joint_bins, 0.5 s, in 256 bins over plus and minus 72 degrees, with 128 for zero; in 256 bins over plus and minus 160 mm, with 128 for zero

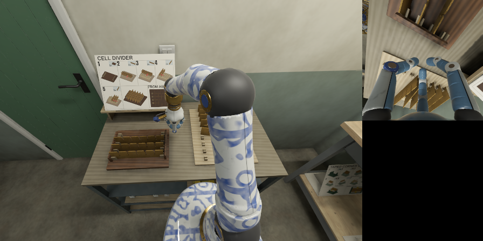R joints -17 25 4 102 -1 53 23, 486 155 152, -1 1 -100, 100 -4 -1, 19, tips 0 -18 147, 15 9 146, -15 9 146. Torso joints 539. Base. Head -3 49. Camera 18 147 741, 66 -3 -75, -5 -100 0

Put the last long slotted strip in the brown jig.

150 122 121 138 131 124 105 36 128 128 128 128 128 128 128 128 128 128 128 128 128 128 128
